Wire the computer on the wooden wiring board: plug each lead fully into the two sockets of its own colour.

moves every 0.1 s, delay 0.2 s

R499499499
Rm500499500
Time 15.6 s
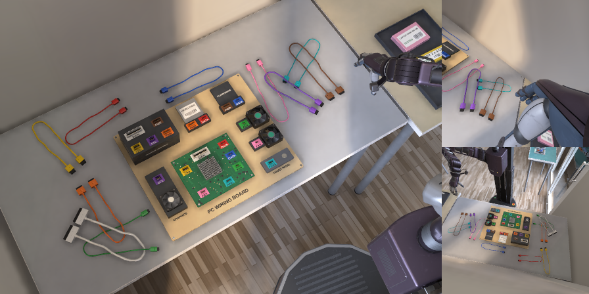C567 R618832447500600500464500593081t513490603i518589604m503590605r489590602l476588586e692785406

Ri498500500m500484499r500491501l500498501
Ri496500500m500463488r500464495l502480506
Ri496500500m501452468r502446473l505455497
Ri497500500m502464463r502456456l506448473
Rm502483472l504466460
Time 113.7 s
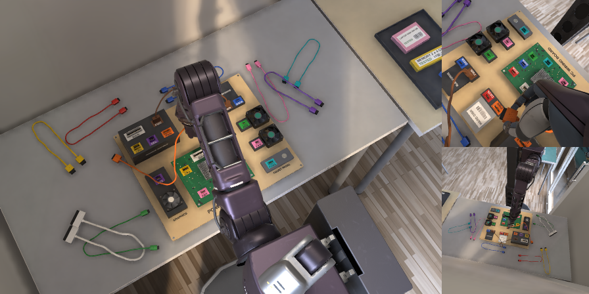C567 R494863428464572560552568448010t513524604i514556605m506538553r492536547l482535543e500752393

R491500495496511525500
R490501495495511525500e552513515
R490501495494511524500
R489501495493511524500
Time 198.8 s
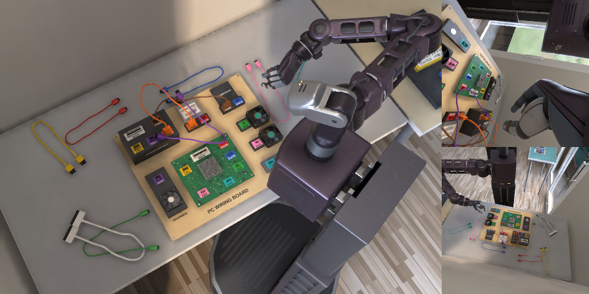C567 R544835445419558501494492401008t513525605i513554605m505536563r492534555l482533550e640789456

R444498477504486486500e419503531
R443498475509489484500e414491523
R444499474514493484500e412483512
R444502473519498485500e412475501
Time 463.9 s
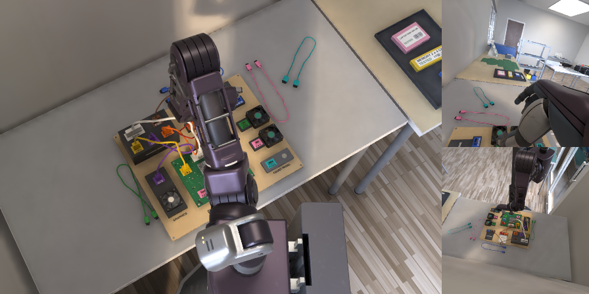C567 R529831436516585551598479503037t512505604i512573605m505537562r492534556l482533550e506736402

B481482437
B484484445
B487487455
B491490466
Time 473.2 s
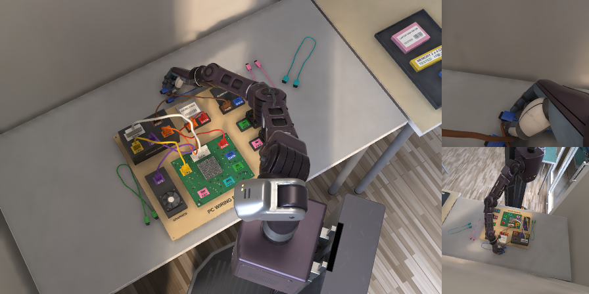C567 R472894471442574466451500587008t513523605i513551606m505537563r492534556l482533550e548831422

Rt501521493i503481493r500500497l501500498
R499500499m500500497
R499497499m500500497r500500498l501500498
R499494499r500500498
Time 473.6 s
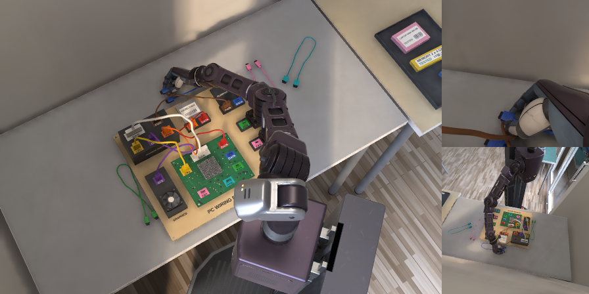C567 R472894471442574466451500587006t513524605i513548605m505537560r492534554l482533549e548831422

R499489499m500500497r500500498l500500498
R500486499t502516496i502489496r500500498l500500498
R500490498t503514496i502491497m500500497r500500498
Rr500500498l500501498
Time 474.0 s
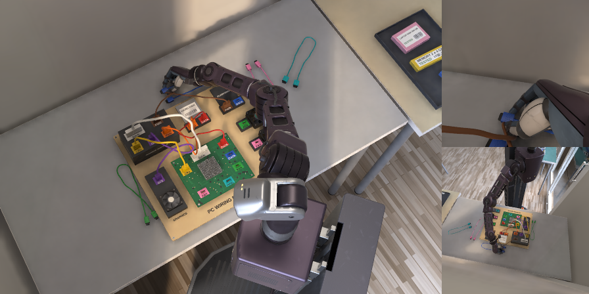C567 R472891471442574467451500587005t511524605i513547605m505537557r492534551l483533546e551828424

Rm500500498r500500498
Rm500501498r500501498
hold
R500504499
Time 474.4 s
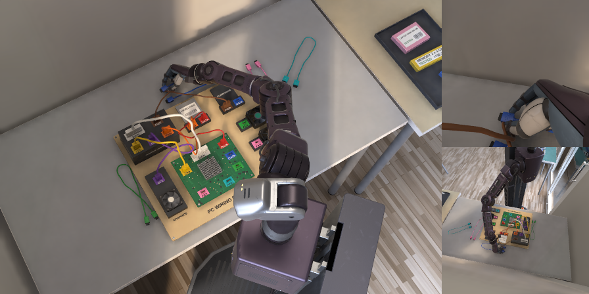C567 R472890471442574467451500587005t511525605i514548606m506537554r492533549l482534544e552827425

R500509500
R499511499r500501499l500501499
R499509499
R500505499
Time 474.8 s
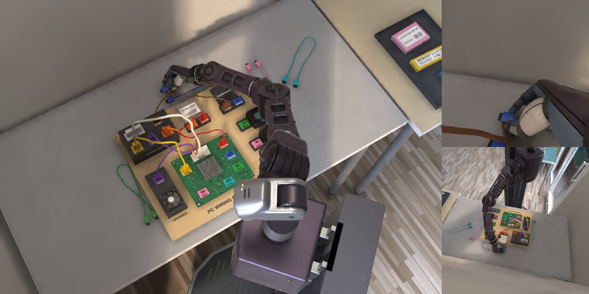C567 R472892471442574467451500587006t511525605i514548606m506538553r492534548l482534544e550830423

hold
Rt501515496i501488496r499501499
Rt501516495i501486494
Rt501517495
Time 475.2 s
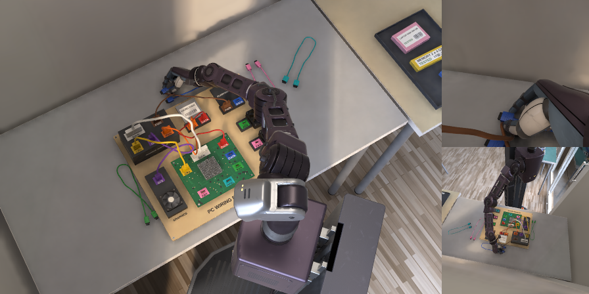C567 R472894471441574467451500587006t513525605i514548606m506538553r492535547l482535543e549831422

R499501499t501513496i502490496m500500502r500500501l500500501
Rt500504499i500500499m500499503r500499505l500499503
R499501498t500499500i500507500m500499508r501497506l500499504
Rt499498500i499507500m500499504r500498506
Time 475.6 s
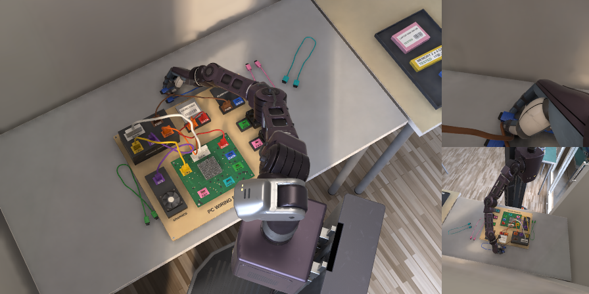C567 R472894471442574466451500587006t513525605i513548605m506538553r491536547l482535543e548831422

Ri499506500
Rt499497500m500500502r500501503l500500501
Ri500501500r500500502l500500501
R499501498r500500501l500500501
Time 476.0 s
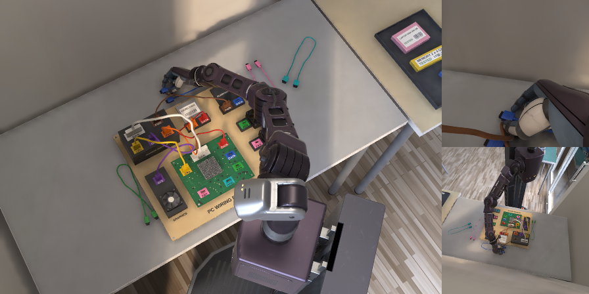C567 R472894471441574467451500587009t513524605i513555605m506537559r492533554l482534547e549831422

R499502498t498497500i500499500m500500502l501499503
R499503498
hold
hold
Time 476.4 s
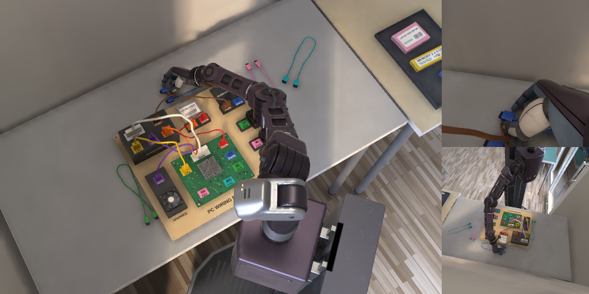C567 R472894471441574467451500587010t514524604i513556605m506537562r492533555l482533549e548831422

R499503498498500504500t497497500
R500503497495501509500
R500503497496501508500t497497500
R499502497
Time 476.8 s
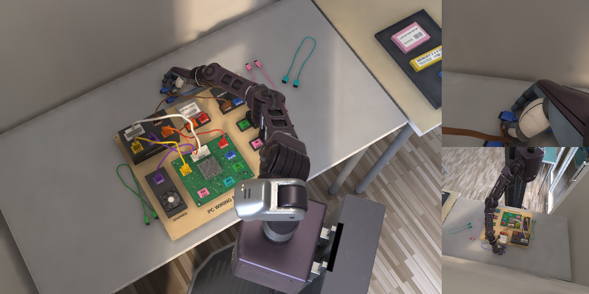C567 R472894471437569464451500587010t513523604i513556605m506537562r492533555l482533550e546833420

Rt497496501
hold
R499502497499500499500t497496501
R499502497496500498500
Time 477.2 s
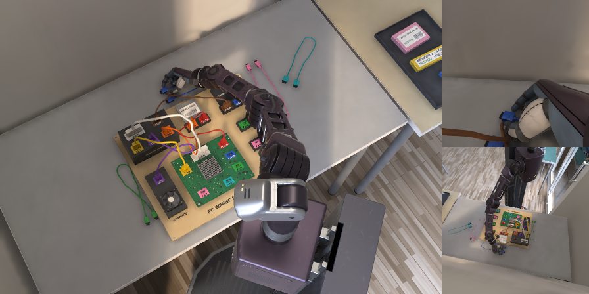C567 R472894471435567464451500587010t513524604i513556605m506537562r492533555l482533550e546834419

R499502497494500496500t497495502
R499502498495500496500
hold
hold
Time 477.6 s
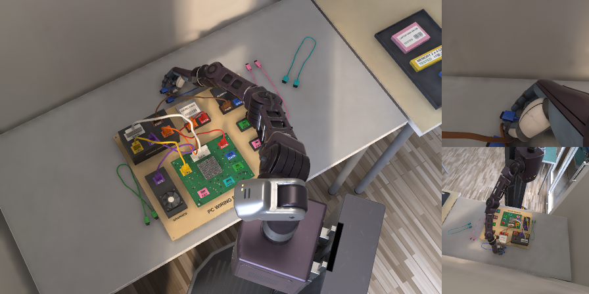C567 R472894471437567460452507587011t512522605i513556605m506537562r492533555l482533550e545833420

R500503497
Rt499506500i500495500
Rt500508499
Rt500509499i500495500
Rt500505499i501494500
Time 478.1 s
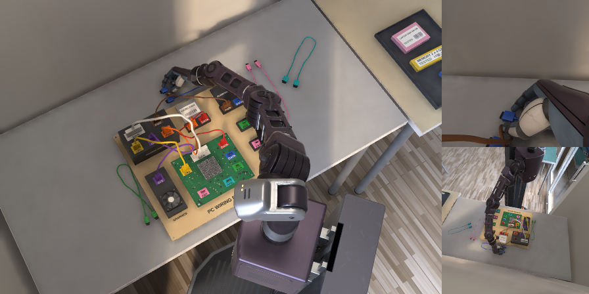C567 R472894471438567459452508587010t513522606i513554606m506537562r492533555l482533550e544832421

Ri500494500
Rt500509498i501495499
Rt500517495i502488495m500500498r500501498l500500498
Rt501523492i503482492m500500497r500500497
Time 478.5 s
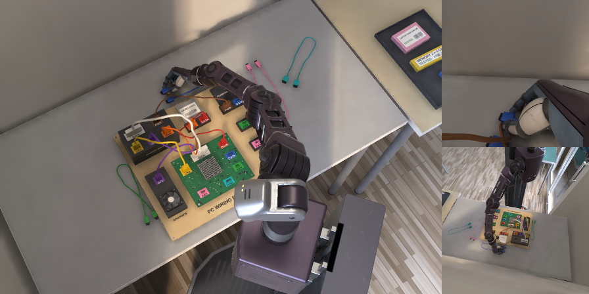C567 R473894471438567460452508587006t514524606i513550606m506537562r492533555l482533550e544832421

Rt501523492
R499500498m500500497r500500498l501500498
R499497498m500500497r500500498
R499490498r500500498l501500498
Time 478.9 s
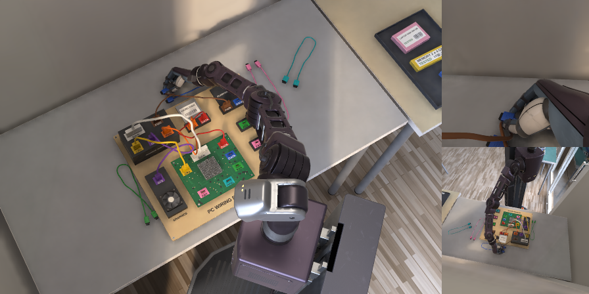C567 R473895471438567459452508587004t514526605i513549605m506537559r492534553l482533548e545832421

R499485499t501520494i503485495m500500497r500500498l500500498
R500488498t501514496i502490497r500500498l500500498
Rt501512497i501491497m500500497r500500498l500500498
Rt502512497r500501498l500501499
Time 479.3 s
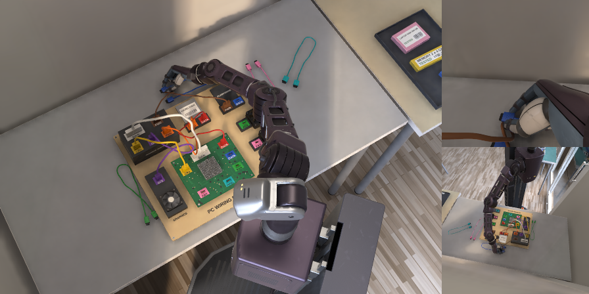C567 R472891471438567459452508587004t512527605i515550606m506537556r492533550l483533546e549830423

Rm500501499l500501499
R499497499
R500484500
R500469500
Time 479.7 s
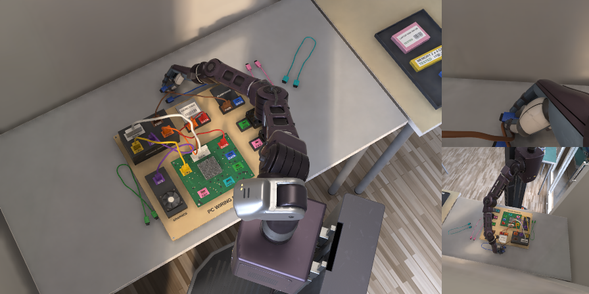C567 R472890471438567459452508587004t511527605i513550606m506537554r492534549l482534544e549830423

R501455499503496500500r499501499l500501500e522464518
R502445498506491499500t502514496i502488496l500501499
R505441497509486498500t502515495i502486495m500500499
R507445496512482498500t502517494i502485494r500501499
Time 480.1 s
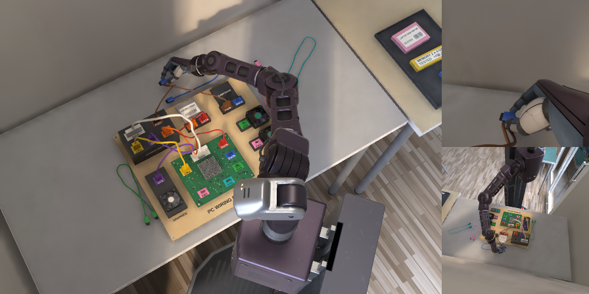C567 R472876471439568459449506586004t512527605i513551606m506538554r492535548l482534544e556821428

R511454496515478498500t503519494i503483494
R515467495517477498500t503520493i504481493
R519480494518478499500t503521492i503481492
R521488493518479500500t503517494i499483493
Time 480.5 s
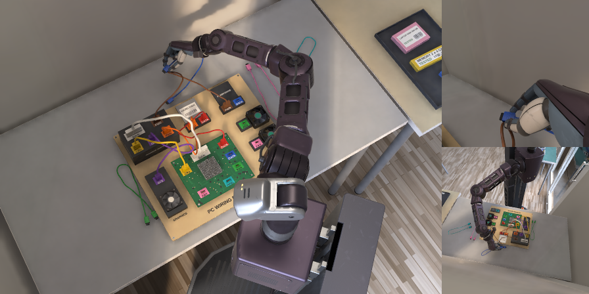C567 R478855470455579459425491566003t511529605i517551606m506538553r491536547l482535543e564803433

R521494493517481501500t502506498i497496498e512488499
R520497492516483501500t505506498i500495498e514496497
R521500492516484501500t504498502i499502502m499499509r500498508l500498507e517507494
R515500494511490500500t504499502i499501502
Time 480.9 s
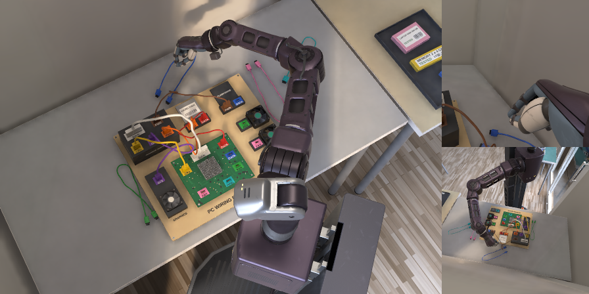C567 R486852468464588469411477539000t509537602i515542604m506538553r491536547l482535543e570797432

Rt504500502i500499501
Rt503503499i500496498
Rt503510497i502489496m500500498r500500498l501500498
Rt503506498i501494498
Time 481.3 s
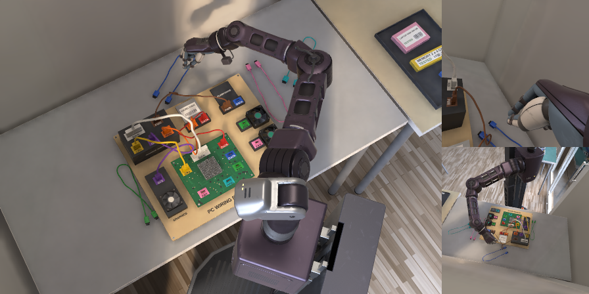C567 R490852467466591475408474528000t511535605i514544606m505537562r491534555l482533550e574799431

B500498500
Rm500500497r500501498l500501498 B498491500
Rt502505499i500495499 B495478499
B492466498
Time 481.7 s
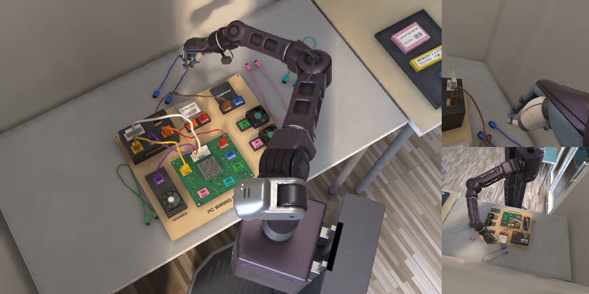C567 R490852467467591475408474528000t511536604i515543606m505537559r492534552l482533547e574799432

Rt502505498i501496498r500500499 B490458497
Rt502504498i501498499 B489454497
Rt502502499i500501500m500500502r500500501l500499501 B489456498
Ri500501500m500500503r500500503l500499502 B491464499
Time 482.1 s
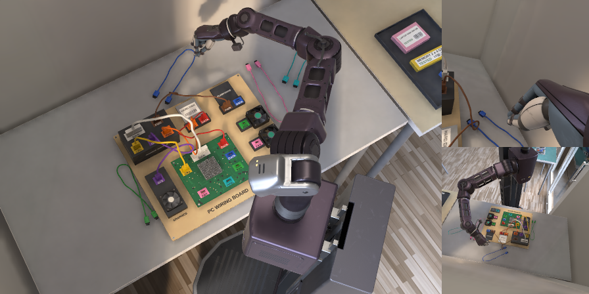C567 R500852481466591475408474529000t510535605i515542605m505537557r492534551l482534546e581799442

Rt502503499 B494475499
Rt502504499i501500500m500500502l501500502
Ri500501500
Ri500500499
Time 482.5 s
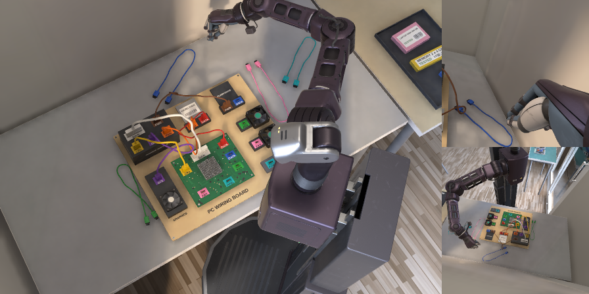C567 R508853494466591475408474530000t510533604i515541605m505537560r492534554l482533548e590799456

hold
hold
Rt502503499i500501500
hold
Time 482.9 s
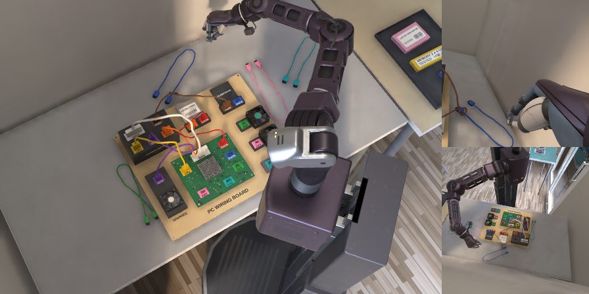C567 R507852492466591475408474529000t510533604i515541605m505537561r492534554l482533549e590799456

hold
hold
Rt501504499
hold
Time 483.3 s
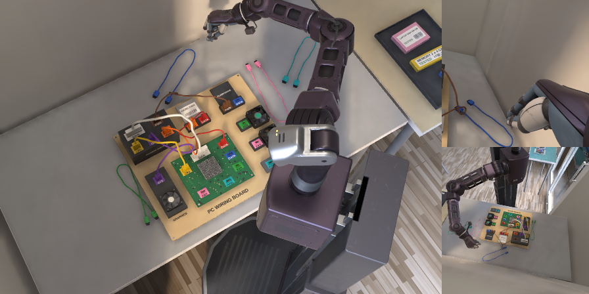C567 R507852492466591475408474530000t511533604i515541605m505537561r492534554l482533549e590799456

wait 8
Rt501503499
hold
hold
Rt502503499
hold
Rl500500499
Rt501504499m500500499
Rr500500499
hold
Ri501501500
hold
hold
Ri500501500
hold
hold
hold
hold
hold
hold
hold
R492506492e497506500
R483513485499500500500t501500499i500503500m500500501r500500501e492509501
R474519479496501499500t501493500i499510502l500500501e486518501
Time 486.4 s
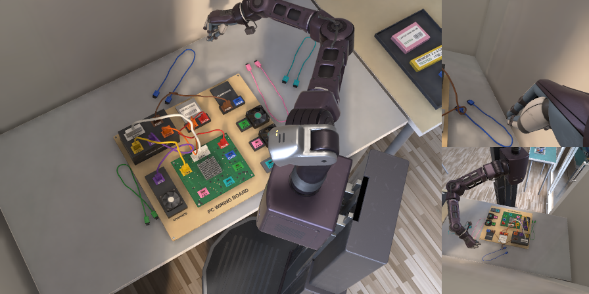C567 R507853492466591475408474530000t510534604i516541605m505537560r492534553l482533548e590800456

R469523475492501498500t501486500i499518502m500500502r500500502e482526499
R466526473488502498500t501486500i498520501l500500502
R464527473484502497500t501491500i498514500
R464527474482503496500i498505498
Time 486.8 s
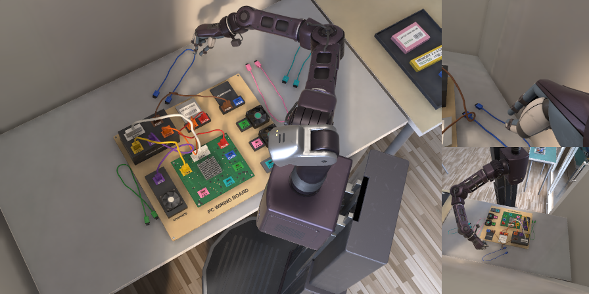C567 R496861483468589468408478533006t511525604i515550607m505537561r492534555l482533549e586806456

R464527474481503495500i500501498r500499500
R471530478482503496500t501500500i499499499
R479532483485502497500t500501500
R489530490491501498500
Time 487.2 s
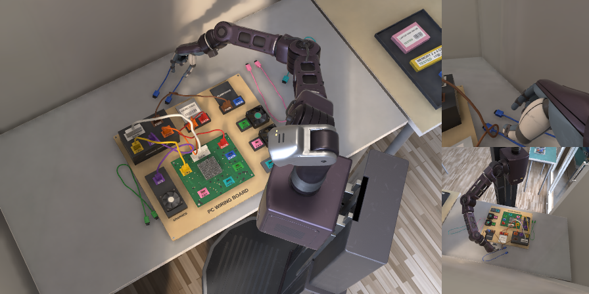C567 R482873472471580447408494540016t512519604i514559606m505537562r492534555l482533550e572819454

R496524496
R500515498t500501500
hold
hold
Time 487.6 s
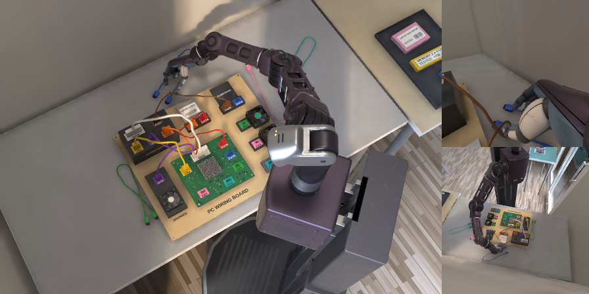C567 R478884469472574438409501541015t512520604i513559606m505537562r492533555l482533550e560829448

hold
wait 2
R501499500
hold
hold
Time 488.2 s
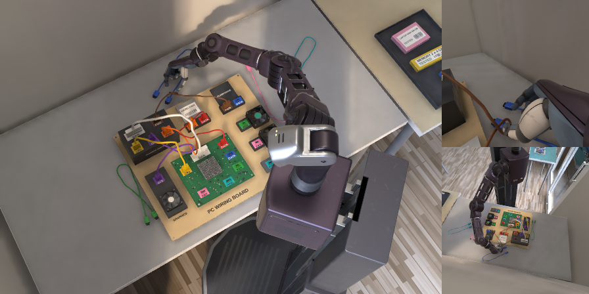C567 R478885469472574439409500541014t512521604i513559606m505537562r492533555l482533550e560830448

hold
R497503493
R494508487
R493515484
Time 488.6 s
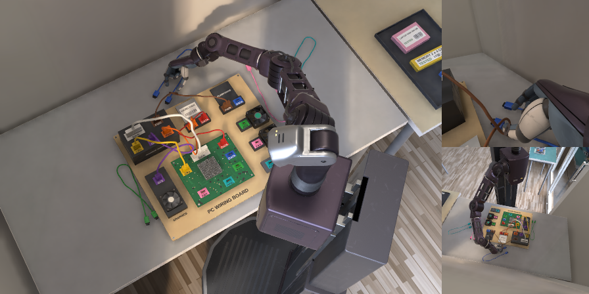C567 R478885469472574439409500541014t512521604i513559606m505537562r492533555l482533550e560829448

R493519485501501500500
R496519490
R498514495
R499508498t501501501i500499500
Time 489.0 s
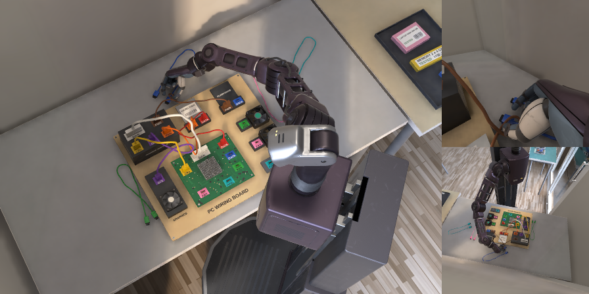C567 R475893463472574439409500542015t512520604i513559606m505537562r492533555l482533550e557834444

hold
hold
Rt499501500
hold
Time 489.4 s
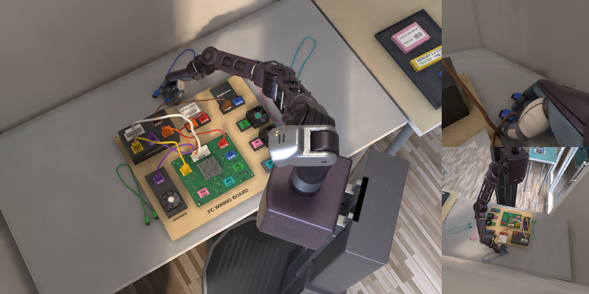C567 R475895463472574439409500542014t514521605i513558606m505537562r492533555l482533550e556835443

Rt499507500i500494500
hold
Ri500494500
Rt498507499i500493499
Rt498507499i500493499
Rt499505499i500495499
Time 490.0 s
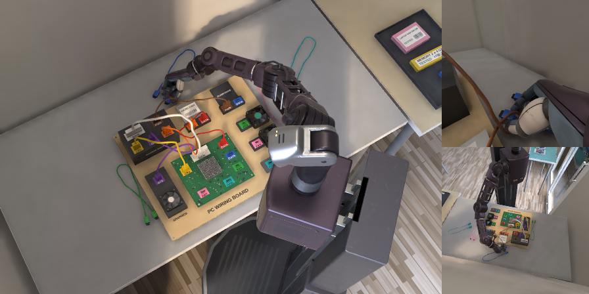C567 R475895463472574439409500542007t514526605i513554606m505537562r492533555l482533550e556835443

Rt500511496i502489496m500500499r500501499l500500499
Rt500518494i503482494m500500497r500500497l501500498
R501500499t501520493i504480493
R501497499i503481493m500500497r500500498l501500498
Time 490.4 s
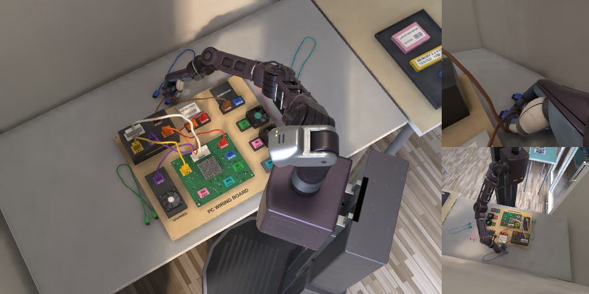C567 R475894463472574439409500542004t514527605i513552606m505537562r492534555l482533550e556835443

R500494499m500500497r500500498l500500498
R500489499t501514495i497486494r500500498
R500485499t502510497i501490497m500500497r500500498l500500498
R501489499r500500498
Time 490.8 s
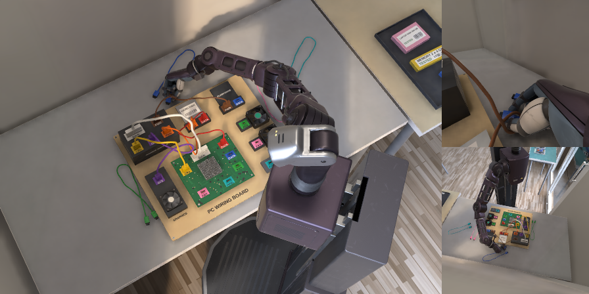C567 R475893463472574439409500542003t512528605i513551606m505537558r492534552l482533547e558834444

Rm500500498r500501498l500501498
R500499499m500501498
hold
R500500499
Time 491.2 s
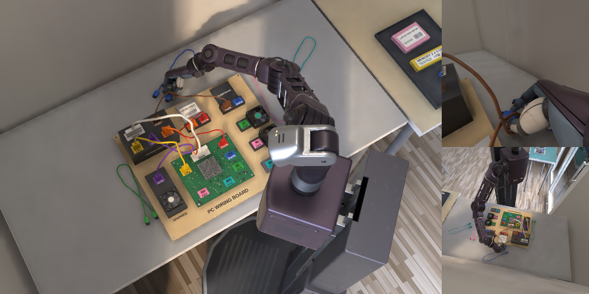C567 R475890463472574439409500542004t512528605i513552606m505537555r492534549l482534545e559833445

R500504499r500501499l500501499
R500508499
R500510499
R500509498
R500505498
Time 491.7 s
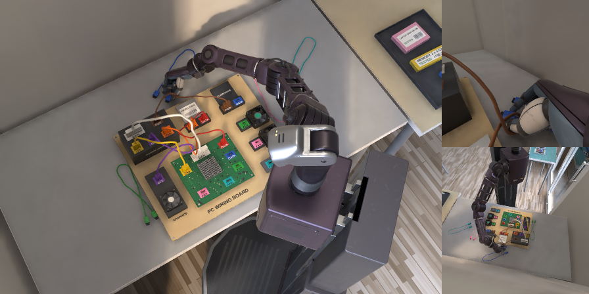C567 R475892463472574439409500542004t512528605i513552606m505538554r492535548l482535544e558834445

hold
hold
R500500499
Rt501506498i501493498m500500502r500500501l500500501
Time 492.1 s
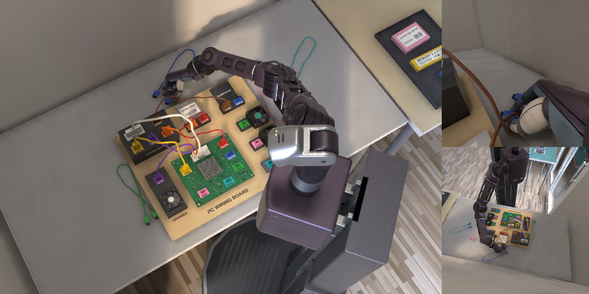C567 R475894462472574439409500542004t512528605i513552606m505538554r492535548l482535544e557835443

Rt501498499i500501499m500499506l501499503
Rt500493500i499506499m500497506r499500504l501498505
Rt500492500i499507499m500499506r500499504l500499503
Rt500493500m500500504
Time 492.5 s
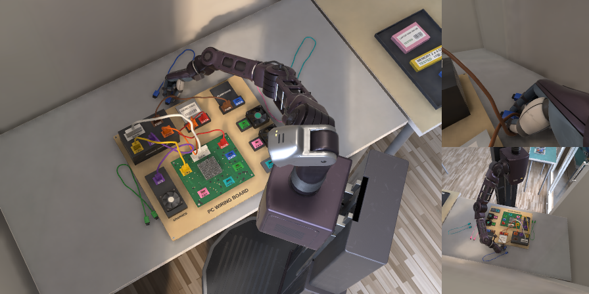C567 R475894462472574439409500542005t512527605i513552606m505537556r492535549l482535545e556835443

Rt500494500m500500502r500500502l500500501
Rm500501501r500500502l500499502
R501499499t500500499
R502496500t500502500i500499500
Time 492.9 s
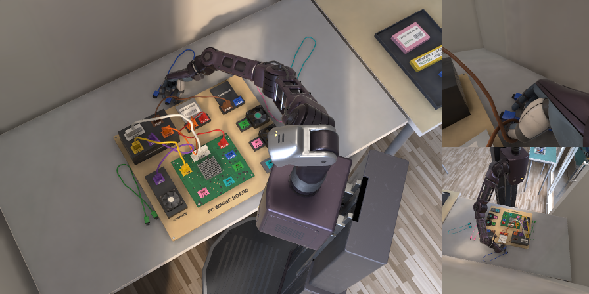C567 R475894462472574439409500542016t513519605i513559605m505536562r492534553l482533548e556835443

R504492502i500499500r500500501
R508489505e510491508
R513487508e513489509
R517486510
